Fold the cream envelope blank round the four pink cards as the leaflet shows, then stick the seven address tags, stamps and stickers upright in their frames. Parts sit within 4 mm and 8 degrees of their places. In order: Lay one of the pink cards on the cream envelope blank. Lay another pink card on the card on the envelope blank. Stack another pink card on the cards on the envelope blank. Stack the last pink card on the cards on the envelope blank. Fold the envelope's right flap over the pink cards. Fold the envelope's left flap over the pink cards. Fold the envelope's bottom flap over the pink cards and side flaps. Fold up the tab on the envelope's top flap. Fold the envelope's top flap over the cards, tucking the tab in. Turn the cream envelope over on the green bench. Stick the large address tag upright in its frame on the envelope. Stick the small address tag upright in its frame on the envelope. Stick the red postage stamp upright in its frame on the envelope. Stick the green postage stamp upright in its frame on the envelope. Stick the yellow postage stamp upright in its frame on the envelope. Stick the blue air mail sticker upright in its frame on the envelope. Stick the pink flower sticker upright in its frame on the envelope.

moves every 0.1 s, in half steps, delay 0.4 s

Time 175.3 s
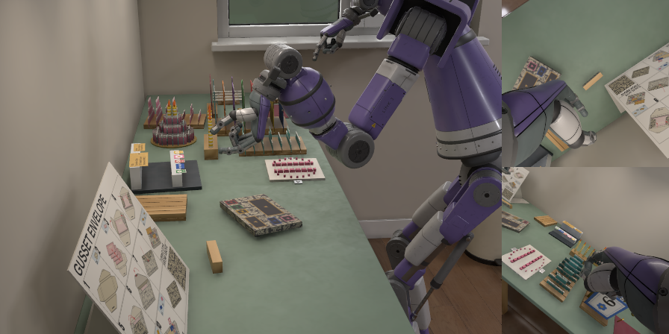C522 R564615767492599488403490477000t533578594i529610621m505540564r490538559e665570787 L480619580408536484463407505019t515476624i515430625m506457575r490460566e557634611

B517467481
B516471483
B513475485
B510481488
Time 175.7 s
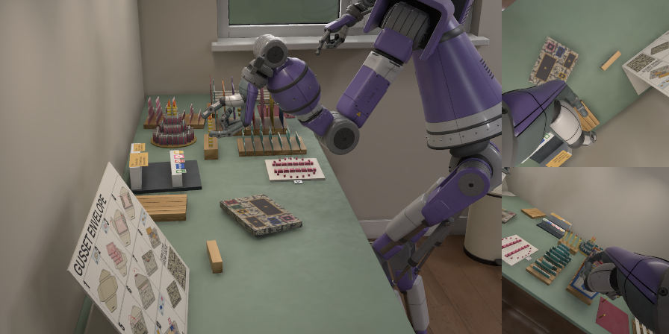C522 R570615789492599488402490484000t533578594i529610621m505540564r490538559e671570802 L473619609407536490464407508019t515476624i515430625m506457575r490460566e552634634

B507486491
B504492495
B504497498
B513499496
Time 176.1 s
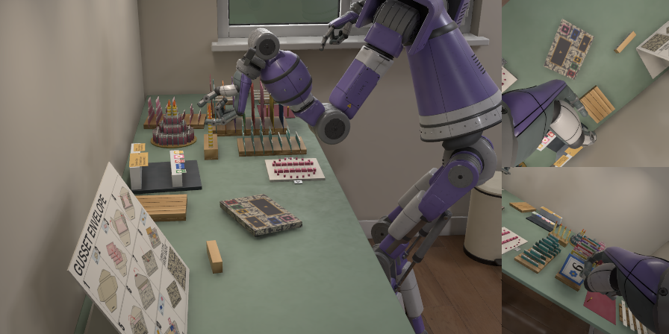C522 R575615806491599488401490489000t533578594i529610621m505540564r490538559e677570814 L469619631407536495464407510019t515476624i515430625m506457575r490460566e549634652

B527497490
B542494484
B553492480
B558491479
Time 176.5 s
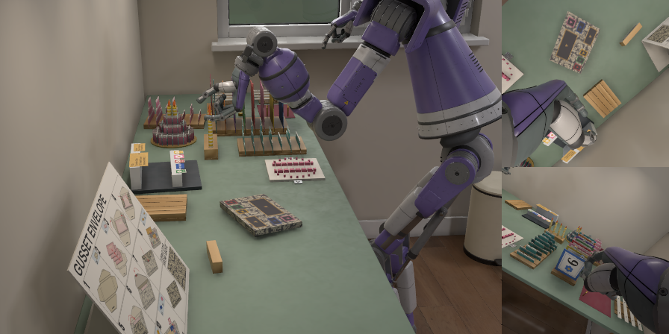C522 R577615812491599489401490490000t533578594i529610621m505540564r490538559e679570818 L469619638407536497464407510019t515476624i515430625m506457575r490460566e548634658

B557491479
B550492481
B537494486
B521497492
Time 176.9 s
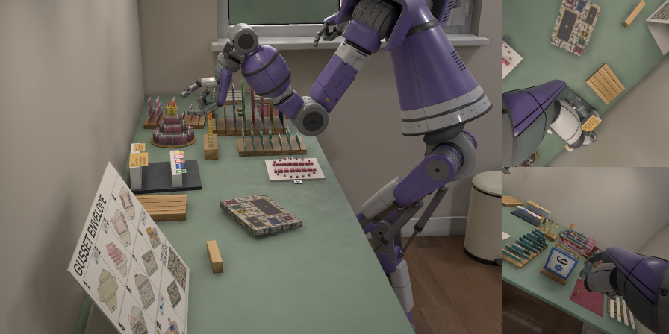C522 R571615820490599489401490494000t533578594i529610621m505540564r490538559e672570825 L457619650407535500465407511019t515476624i515430625m506457575r490460566e535634671

hold
hold
hold
hold
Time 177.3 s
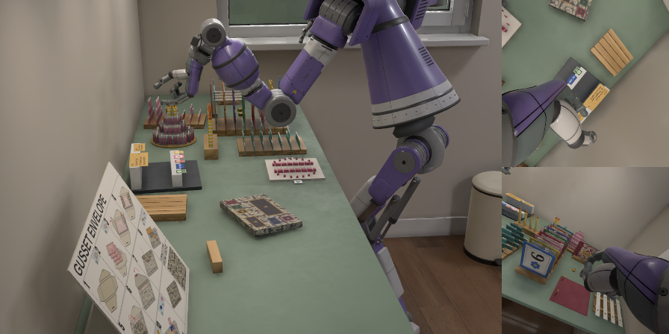C522 R559615840490599489400490500000t533578594i529610621m505540564r490538559e662570836 L434619678407536506465407514019t515476624i515430625m506457575r490460566e517634690

hold
hold
hold
hold
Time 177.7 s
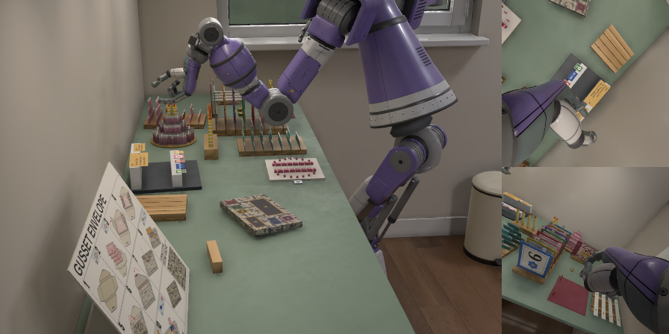C522 R559615840490599490401490500000t533578594i529610621m505540564r490538559e661570837 L434619679407536506466407514019t515476624i515430625m506457575r490460566e515634691

Lt500503501i500495501m500500503
Lt500513502i500484502m499498518
Lt500526501i504474501m498478540
Lt500530498i506475499m497448545
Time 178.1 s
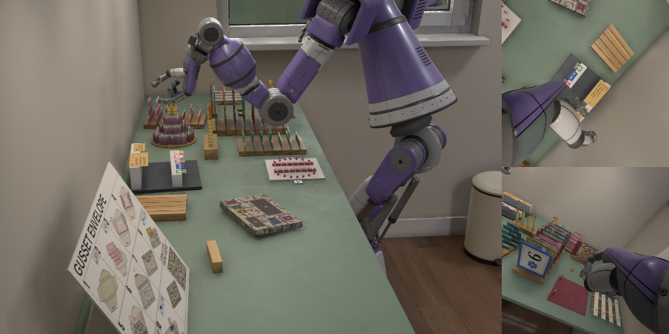C522 R559615841490599490401490500000t533578594i529610621m505540564r490538559e661570837 L434619679407536506466407514019t515476624i515430625m506457575r490460566e515634691

Lt500524497i506480497m500445532
Li505489497m502462510
Lm503480500
hold
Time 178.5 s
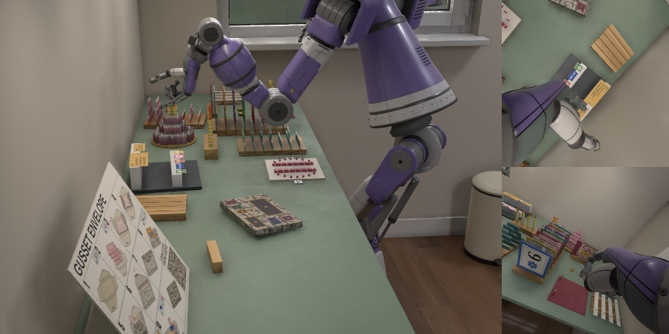C522 R559615841490599490401490500000t533578594i529610621m505540564r490538559e661570837 L433619679407536506465407514051t515494626i517409627m505447605r490460566e515634691

hold
Lm500499500
hold
hold
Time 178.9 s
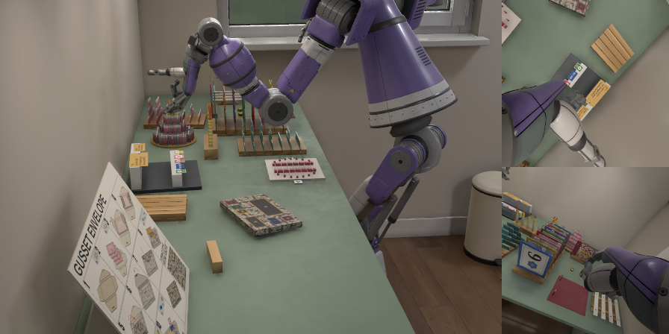C522 R559615841490599490401490500000t533578594i529610621m505540564r490538559e661570837 L433619679407536506465407514096t515512623i523397625m506396625r490460566e515634691

L498508499501498498500t500493501i500501500m500502500
L495518496502496497500t500487501i500506500m500508500e502502520
L491536495502492494500t500484501i500510500m500512500e504502541
L487550495503488492500t500486500m500512500e502502552
L483568492506486489500t500487500i501508499m500512500e506504541
L482576491507484488500t500487500i501510500m500512500e504502521
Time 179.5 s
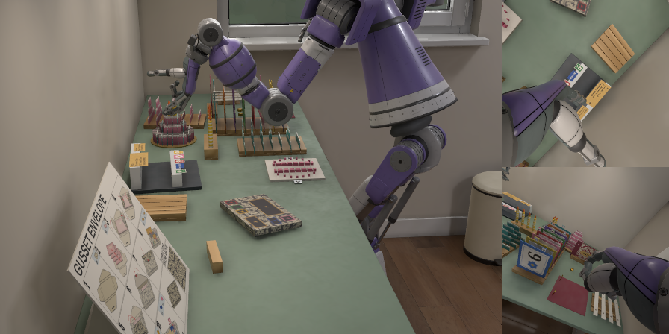C522 R559615841490599490401490500000t533578594i529610621m505540564r490538559e661570837 L433620679407536506465407513096t515509624i523400626m507395625r490460566e515634691

L480582490507482485500t500486500i500511500m500512500e504502511
L480582490507482485500t500488500i500512500m500512500e501500506
L482578491507482488500i500512500m500512500
L483572492507484488500t500499500i500507500m500507500
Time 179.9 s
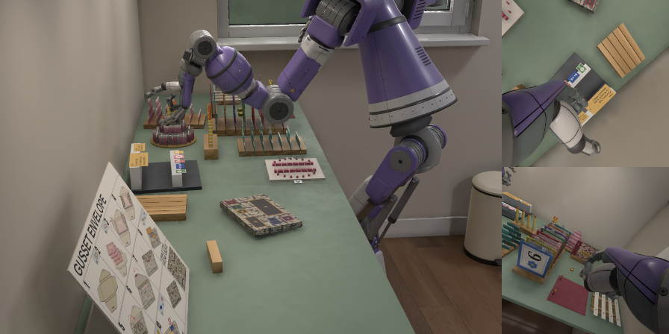C522 R559615841490599490401490500000t533578594i529610621m505540564r490538559e661570837 L430632677409542499458409507066t515491624i524411625m507410625r490460566e516634700

L488554493505488491500t500499500i500506500m500505500
L492532494502494494500t500498499i500503499r500500499
L497516498t501484496i499509498m500508497r500500497
L498504499500498500500t500499500i500502500m500501500r500500499
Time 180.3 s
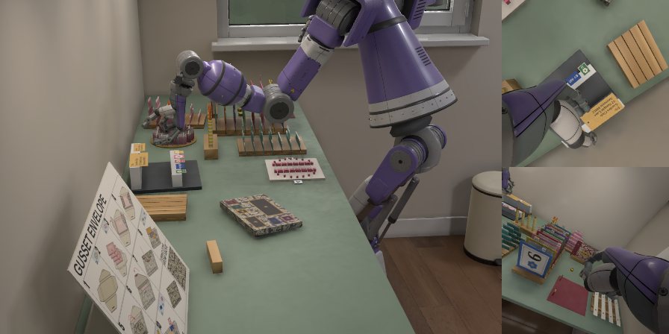C522 R559615841490599490401490500000t533578594i529610621m505540564r490538559e661570837 L426649675415551490449414496038t515478624i524426626m506425625r490460566e516634701

Lt501489498i499506499m500506498r500500499
Lt499508502i500496501m500497502r500500502
Lm500498501
Lr500500501e491490531
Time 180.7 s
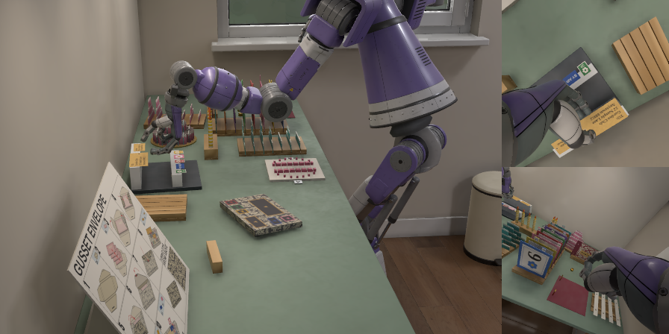C522 R559615841490599490401490500000t533578594i529610621m505540564r490538559e661570837 L425656674417554488446416492023t515470622i523433624m506432624r490460565e515634702

Le482478565
Le476466580
Le473458577
Le472450572
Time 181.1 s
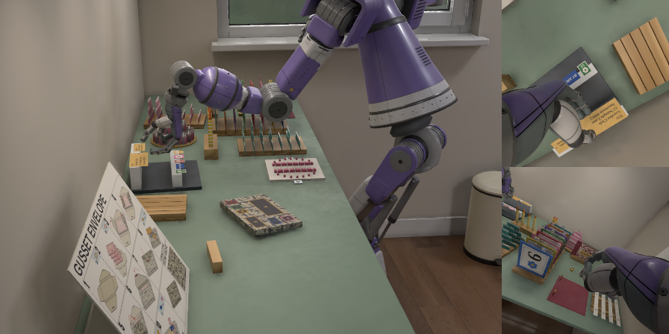C522 R559615841490599490401490500000t533578594i529610621m505540564r490538559e661570837 L425656673417554487446416492030t515475624i523430625m507430625r490460566e515634702

L500500500e471442566
Le469436559
Le468430554
Le468432544
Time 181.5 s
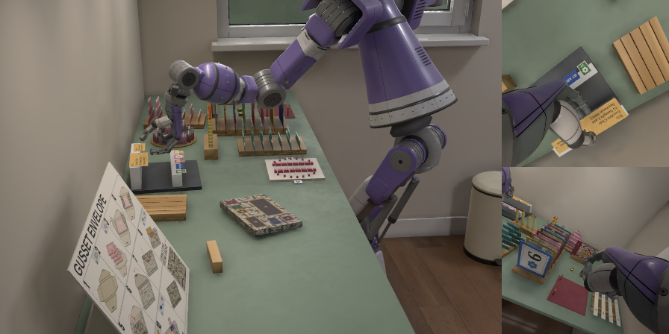C522 R559615841490599490401490500000t533578594i529610621m505540564r490538559e661571837 L425656674417554488446416492033t514477624i523430625m507430625r490460566e511627716

hold
Le491482508
hold
hold
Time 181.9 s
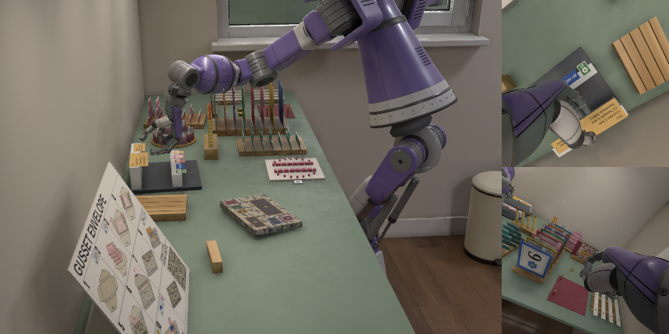C522 R559615841490599490401490500000t533578594i529610621m505540564r490538559e661570837 L425656674417554488447416492033t514477624i523430625m507430625r490460566e504615729

hold
R500498500 L500498500
Re500508500 Le496506502
R500496500e500520500 L500498500e492514507
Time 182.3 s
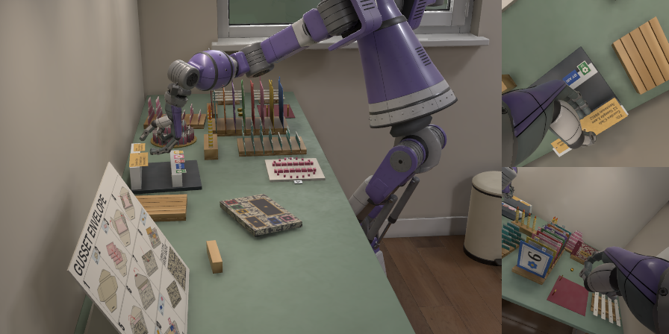C522 R559615841490599490401490500000t533578594i529610621m505540564r490538559e661570837 L425656674417554487446416492033t514477624i523430625m507430625r490460566e502608733

R500498500e500532500 L500498500e488524509
Re499536502 Le485528509
R500498500e498538503 L500498500e487530507
R500500500e496536502 Le487526507
Re496530502 L500500500e488522506
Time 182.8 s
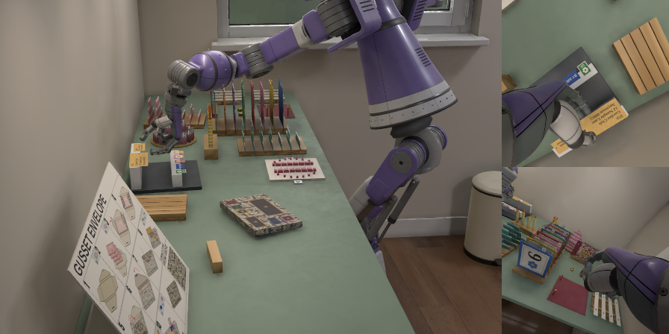C522 R559615841490599490401490500000t533578594i529610621m505540564r490538559e661572837 L425656673417554487446416492033t514477624i523430625m507430625r490460566e501610733

R500502500 L500502500e490518503
Le494510501
hold
hold
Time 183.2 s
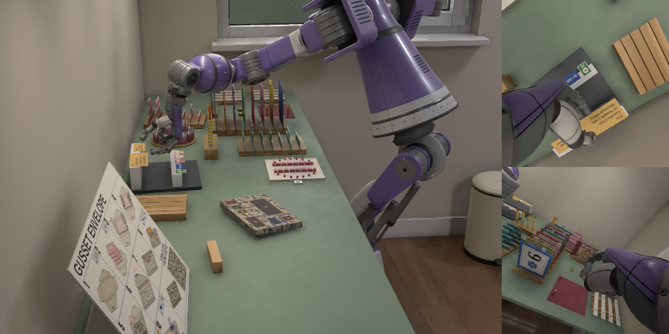C522 R559615841490599490401490500000t533578594i529610621m505540564r490538559e660580837 L425655674417554487446416492033t514477624i523430625m507430625r490460566e499616735

L500504500
L500516500e509518492
L500526500500500503500e516532490
L500532500499500504500e515524497
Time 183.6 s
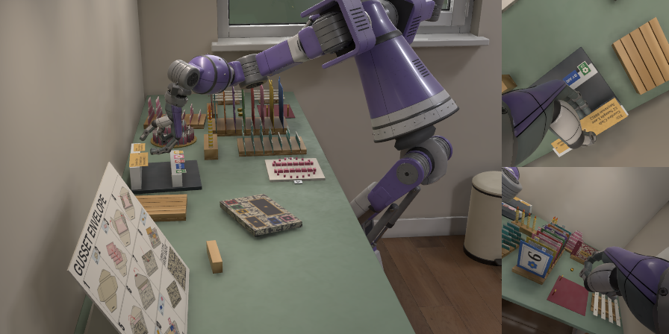C522 R559615841490599490401490500000t533578594i529610621m505540564r490538559e660583837 L425655674417554487446416492033t514477624i523430625m507430625r490460566e497618736

L498532499499500504500e510514503
L488518499500500503500
L481508498
L484494498
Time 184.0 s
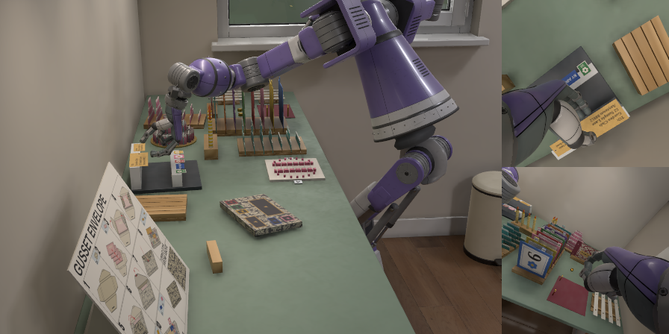C522 R559615841490599490401490500000t533578594i529610621m505540564r490538559e660583837 L425658674417554487447416492033t514477624i523430625m507430625r490460566e499621734

L494490498
hold
L500496500504500501500
L502498491529500505500
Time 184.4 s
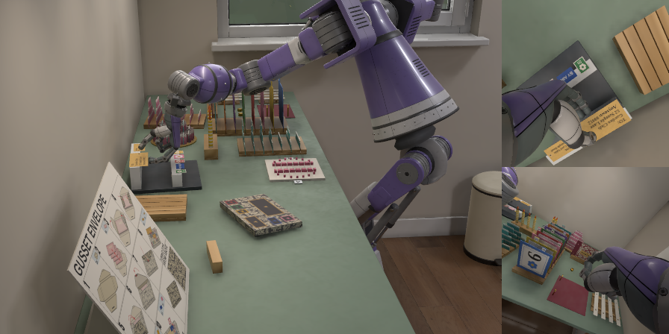C522 R559615841490599490401490500000t533578594i529610621m505540564r490538559e660583837 L423662673415552487449414492033t514477624i523430625m507430625r490460566e499623734

L502496484554500509500
L503496487543500506500m499502499
L502496494m500503499
L501496498i500502500m500504499
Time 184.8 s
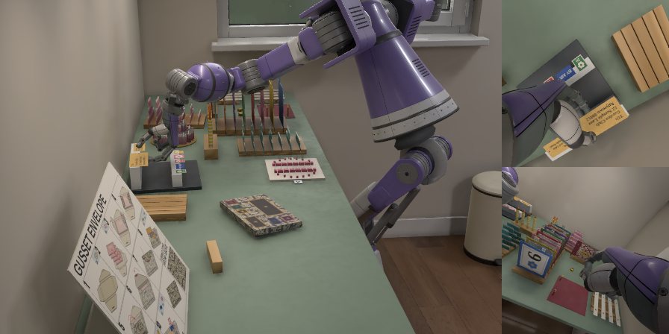C522 R559615841490599490401490500000t533578594i529610621m505540564r490538559e660583837 L422661673415552488449415491034t514477624i523429626m507428626r490460566e498622733

L500496500498500499500m500505499
L496498505487502485500
L492502507476506469500i500503499m500506498
L490504510469506458500
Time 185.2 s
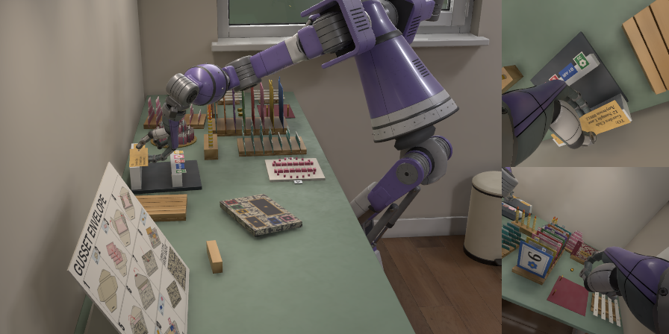C522 R559615841490599490401490500000t533578594i529610621m505540564r490538559e660583837 L422661671413550501452418469035t514477624i523428626m506427626r490460566e492618726

L490506510470504454500
L491508505482502458500i500499500
L491508498495500464500
L492508497503500467500m500499500
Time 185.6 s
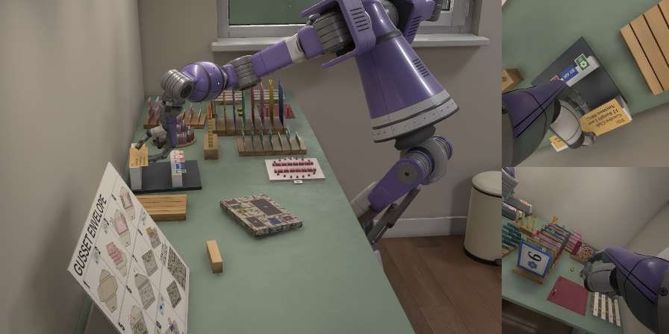C522 R559615841490599490401490500000t533578594i529610621m505540564r490538559e660583837 L422661672419559498443421477033t514477624i524429626m506430625r490460566e491617726

L496510499507500472500
L497506500505500484500m500498501
L500504500501500496500m500496502
L503500500498500509500
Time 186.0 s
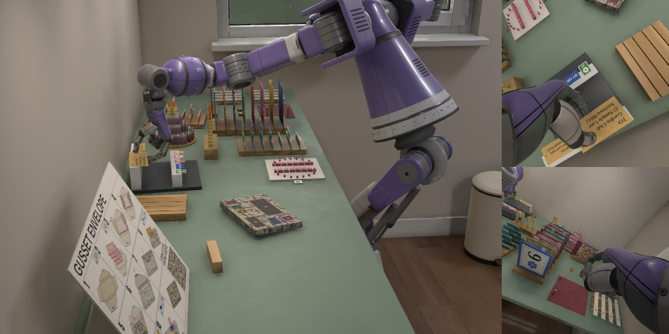C522 R559615841490599490401490500000t533578594i529610621m505540564r490538559e660583837 L420663673441580490421440488031t514477624i524430625m506433624r490460566e487614719

R500500500 L504500498497500520500
L508500496496500525500
L508500493496500528500
L511498486496500535500
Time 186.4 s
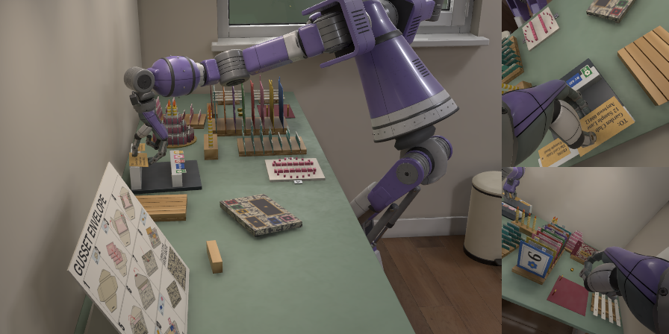C522 R559615841490599490401490500000t533578594i529610621m505540564r490538559e660583837 L420665673452587492414451487032t514477624i524430625m506431625r490460566e484610712

L513498480494500541500e542544538
L511498486495500526500e531536522
L505500494497500510500
hold
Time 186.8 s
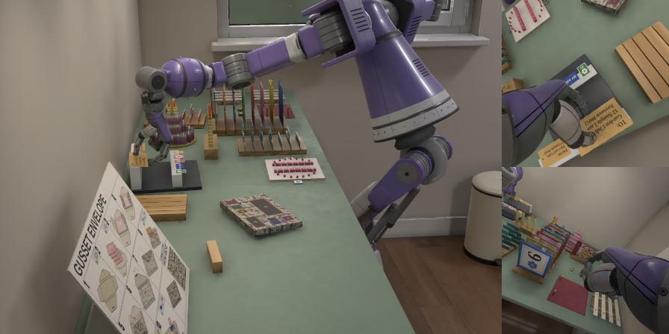C522 R559615841490599490401490500000t533578594i529610621m505540564r490538559e660583837 L421664672438578491423437488033t514477624i524430625m506430625r490460566e488615720

hold
L500496500
L498492499500498500500
L498490499
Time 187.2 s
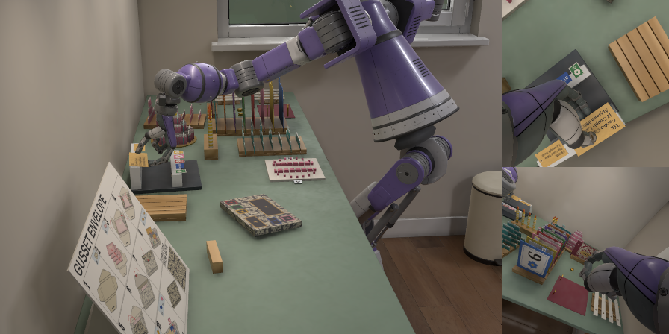C522 R559615841490599490401490500000t533578594i529610621m505540564r490538559e660583837 L422663669424564488436424490033t514477624i524430625m506430625r490460566e494621725

L500488500
L500488500
L497490500
L497488500
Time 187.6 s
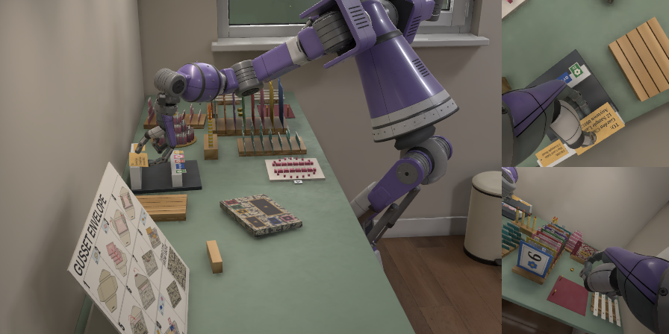C522 R559615841490599490401490500000t533578594i529610621m505540564r490538559e660583837 L422663669425565488436424490033t514477624i524430625m506430625r490460566e494621725

L497484500
L496482499
L494482498
L491482498
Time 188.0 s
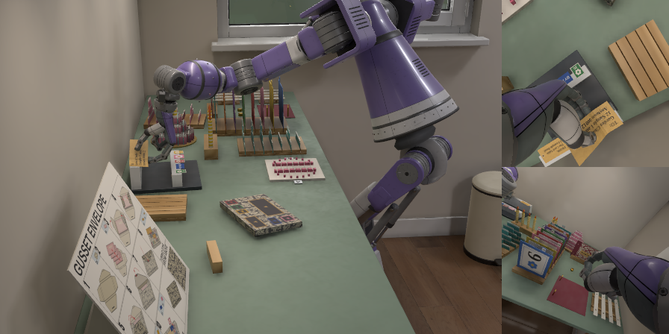C522 R559615841490599490401490500000t533578594i529610621m505540564r490538559e660583837 L422660669425565488436424490033t514477624i524429625m506430625r490460566e493620725

L491480498i500501501
L494470498
L498466499
L500476500
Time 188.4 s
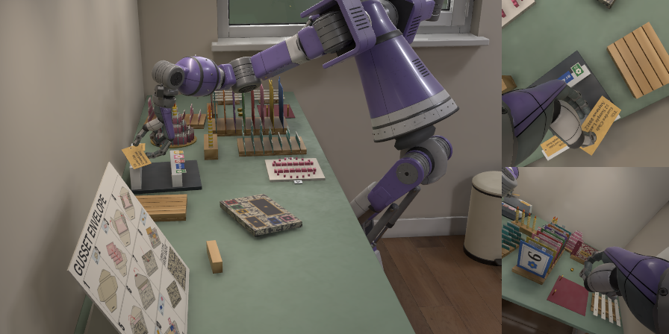C522 R559615841490599490401490500000t533578594i529610621m505540564r490538559e660583837 L421657669425565487436424490033t514477624i524429625m506430625r490460566e492618725

hold
hold
L500500500i500499499
hold
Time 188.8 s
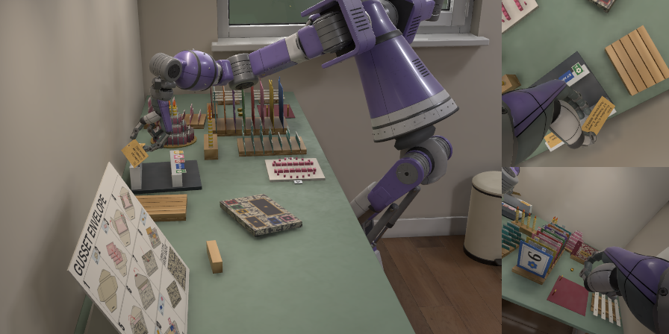C522 R559615841490599490401490500000t533578594i529610621m505540564r490538559e660583837 L420651668425565487436424490032t514477624i524430626m506430625r490460566e490615725

hold
L499498502
hold
L500496500
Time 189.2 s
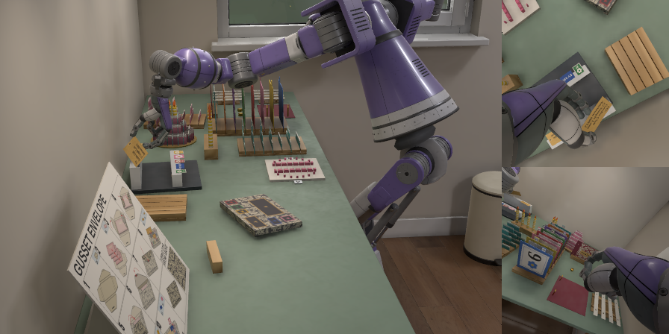C522 R559615841490599490401490500000t533578594i529610621m505540564r490538559e660583837 L420650668425564487436424490032t514477624i524430626m506430625r490460566e490615725

L500496500
L500494500
hold
hold
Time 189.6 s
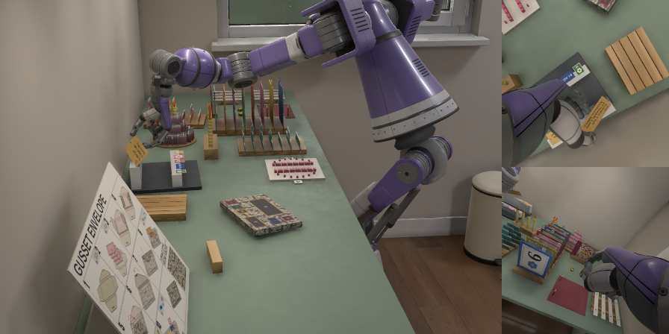C522 R559615841490599490401490500000t533578594i529610621m505540564r490538559e660583837 L420649668425564487436424490033t514477624i524429625m506430625r490460566e490615725

Li501500500
hold
hold
hold
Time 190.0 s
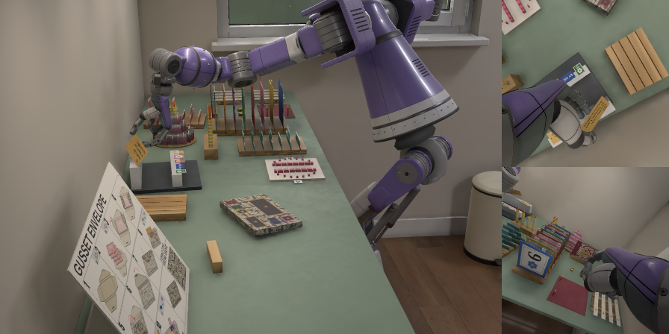C522 R559615841490599490401490500000t533578594i529610621m505540564r490538559e660583837 L420649668425564488436424490033t514477624i524429625m506430625r490460566e489614725

hold
L500502500i499501501
L502504501
L502506504
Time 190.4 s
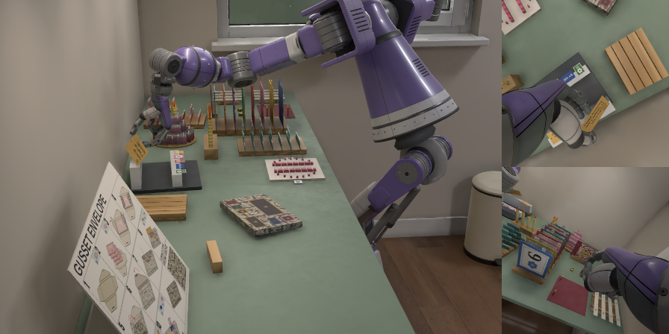C522 R559615841490599490401490500000t533578594i529610621m505540564r490538559e660583837 L420649668425564487436424490033t514477624i525429625m506430625r490460566e489614725

L502508504
L502510504
L500510503
L500508503i500499499
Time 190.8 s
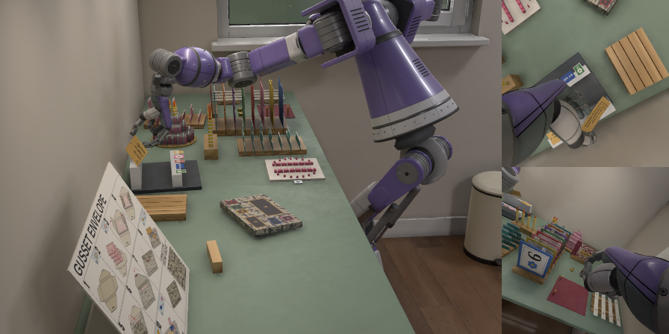C522 R559615841490599490401490500000t533578594i529610621m505540564r490538559e660583837 L420649669425564487436424490033t514477624i524430626m506430625r490460566e490614725

L500506503
L502504501
hold
hold
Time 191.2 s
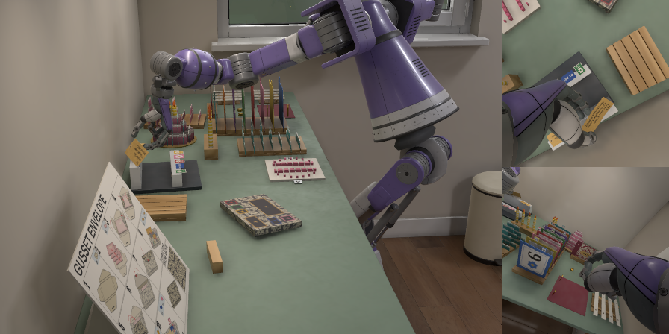C522 R559615841490599490401490500000t533578594i529610621m505540564r490538559e660583837 L420651669425565487436424490032t514477624i524430626m506430625r490460566e490615726

hold
L500500500500496500500
L499502502500490500500
L500504503500486500500
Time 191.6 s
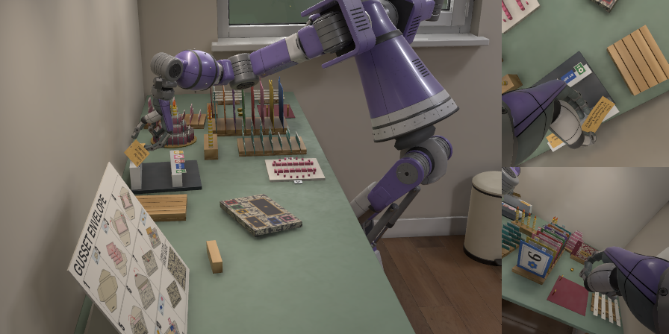C522 R559615841490599490401490500000t533578594i529610621m505540564r490538559e660583837 L420652670425564487436424490033t514477624i524429625m506430625r490460566e491616726

L500506503500484500500
L502506501500482500500
L499506502500480500500
L500506503500480500500
L500508503500482500500
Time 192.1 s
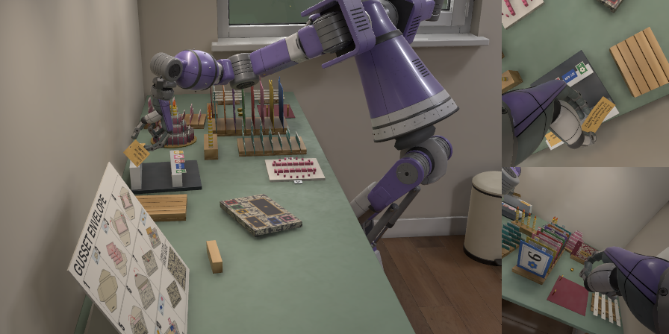C522 R559615841490599490401490500000t533578594i529610621m505540564r490538559e660583837 L420652670425564483437424486033t514477624i524429625m506430625r490460566e491616727

L500506500500482500500i500500501
L500506500500482500500
L499504502500484500500
L499504502500488500500i500501500
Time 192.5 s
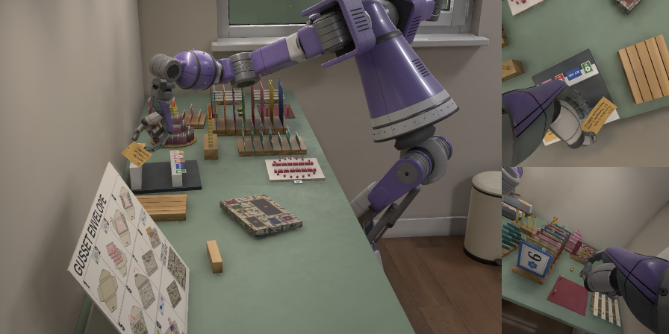C522 R559615841490599490401490500000t533578594i529610621m505540564r490538559e660583837 L421653670428564473440423477033t514477624i524429625m506430625r490460566e491615728

hold
hold
Li500500499
hold
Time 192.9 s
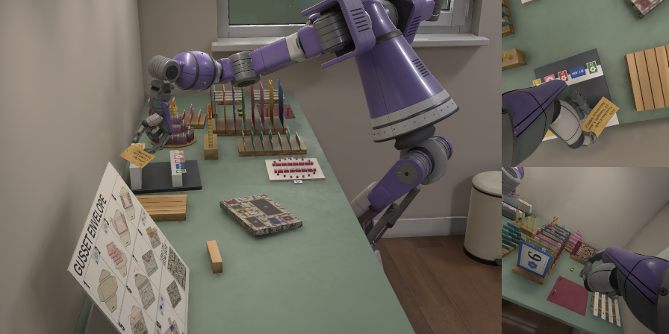C522 R559615841490599490401490500000t533578594i529610621m505540564r490538559e660583837 L421655670432564464443423470033t514477624i524429626m506430625r490460566e491615729

hold
hold
L500498500500502500500t501499500i500499500m500502500
L500498500500506500500t501493500m500505500
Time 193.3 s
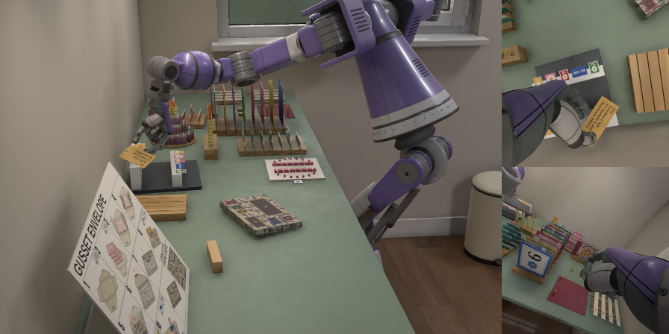C522 R559615841490599490401490500000t533578594i529610621m505540564r490538559e660583837 L421655670433564462444423468032t514477624i524430626m506430625r490460566e491615729

L498496499500512500500t500490500m500505500
L500494497500516500500t500496500i500499500m500505500
L500492497500518500500t500496500m500505500
L498494499500516500500t500498499i500501500m500502499
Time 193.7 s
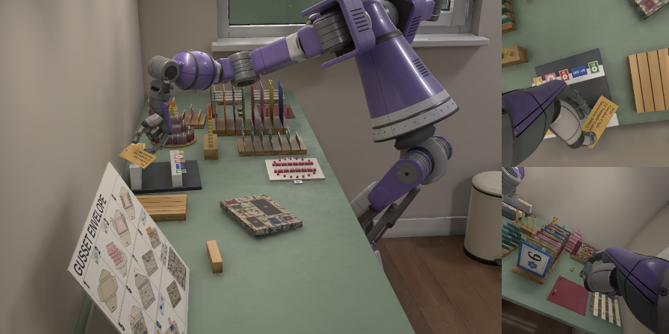C522 R559615841490599490401490500000t533578594i529610621m505540564r490538559e660583837 L421655670433564463444423469033t515477624i524430625m506430625r490460566e491615729

L498494499500516500500t502485495i499508499m500506497r500500498
L498494496500516500500t503472488i498515496m499512493r500500497
L498494496500516500500t504466483i498519494m499516492r500500497
L498494499500518500500t503477487i499513495m499511494r500500497
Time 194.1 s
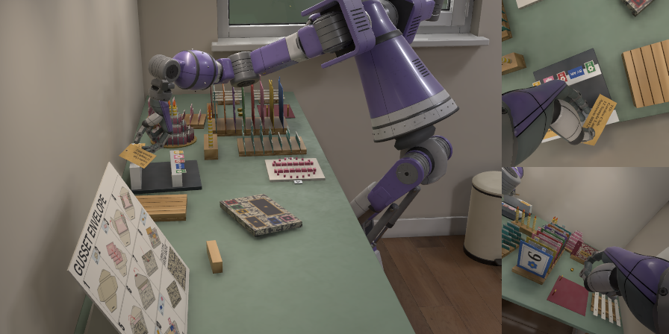C522 R559615841490599490401490500000t533578594i529610621m505540564r490538559e660583837 L420654670430564470441423475023t515470624i524428625m506436625r490460566e491615728

L498494499500518500500t501487494i499510497m500508498r500500497
L498494499500516500500t501492497i499509498m500504500r500500497
L498494499500512500500t498513507i500497502m501492505r500500504
L498496499500510500500t497522508i501500502m501488505
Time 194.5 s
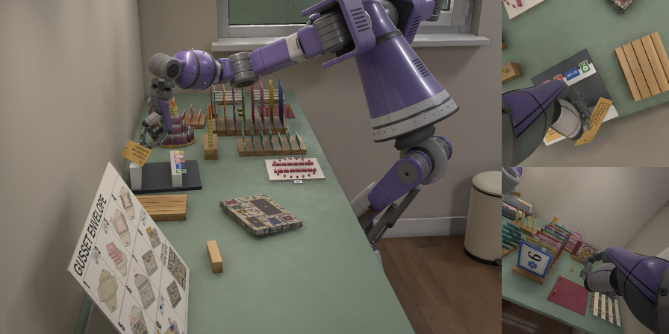C522 R559615841490599490401490500000t533578594i529610621m505540564r490538559e660583837 L420652669427564478438423482000t518448616i522440622m506447620r490460563e491615727

Lm501489505r500500505
Lm500494503
hold
hold
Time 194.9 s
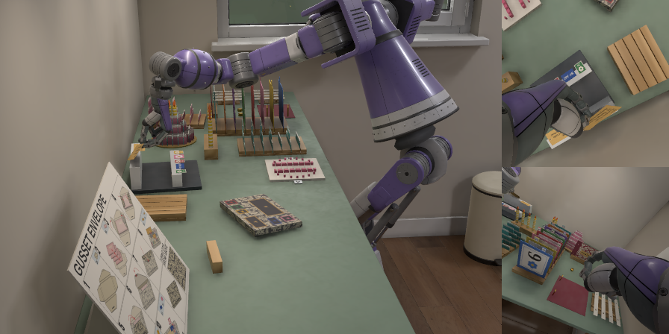C522 R559615841490599490401490500000t533578594i529610621m505540564r490538559e660583837 L419651670425564487437423489000t518447617i523439624m506450620r490460561e490615726

hold
L501500498
hold
Li500500501
